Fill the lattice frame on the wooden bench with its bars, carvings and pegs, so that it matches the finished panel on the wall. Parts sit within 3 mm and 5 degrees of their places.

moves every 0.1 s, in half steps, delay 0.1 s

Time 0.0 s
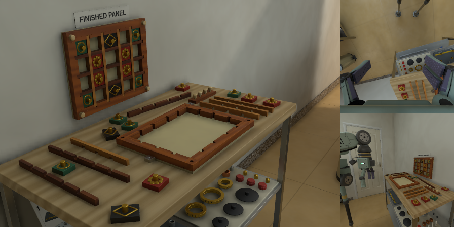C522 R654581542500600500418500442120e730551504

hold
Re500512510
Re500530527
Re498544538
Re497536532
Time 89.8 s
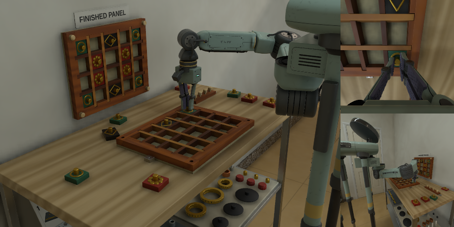C522 R513622576499600499421500562012e603571585

R500502500
hold
hold
R500502500500500500511
hold
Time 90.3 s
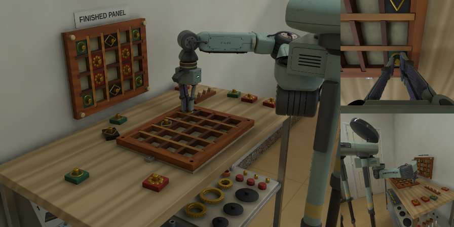C522 R513623576499600499421500562012e603571585

hold
hold
hold
hold
R500488502
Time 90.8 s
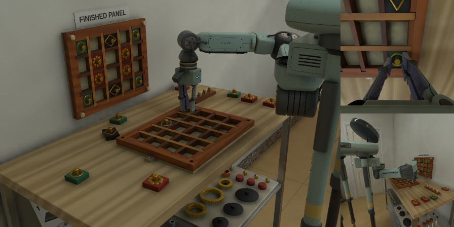C522 R513623576499600499421500562024e603571585

R501474504500498500500
R500462518500494500500
R500462539502488498500
R498474565503480497500
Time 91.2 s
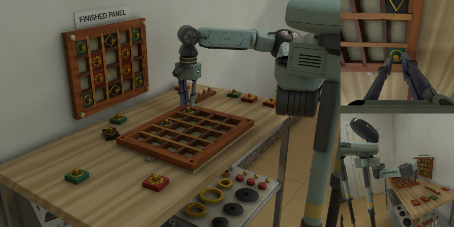C522 R513617578499600499420500559023e603569584

R497490587505474497500
R497498606505470497500
R497500614507468497500
R496500620509464498500
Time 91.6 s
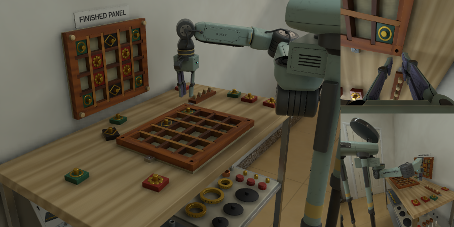C522 R513615597501600501410500543023e601569585

R496502620509464498500
R497502618509464498500
R495500616509466498500
R497500618510466500500
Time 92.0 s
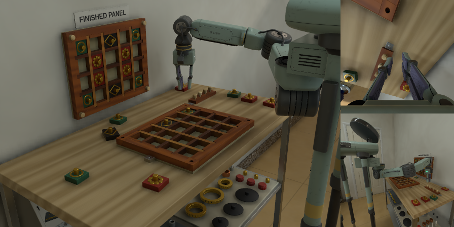C522 R512615621502600506402501519023e595570586

R497502616510466500500
R497502616510464500500
R494502611510466500500
R495506597508472502500
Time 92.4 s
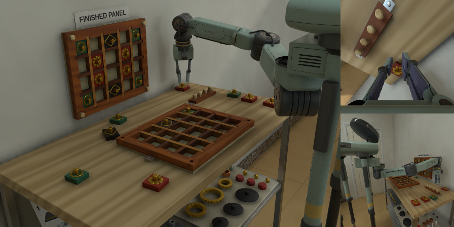C522 R511615645500599511400500494023e585571586

R497510579508476502500
R498516555506484501500
R499518531506492499500
R499514512
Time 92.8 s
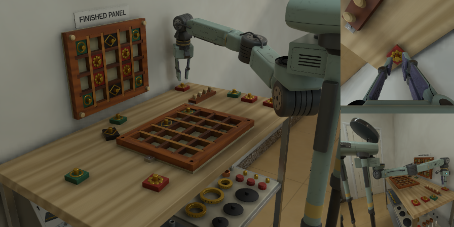C522 R511618659497599514402500480023e573573585

R499504504502498500500
R498500502
hold
R498502500
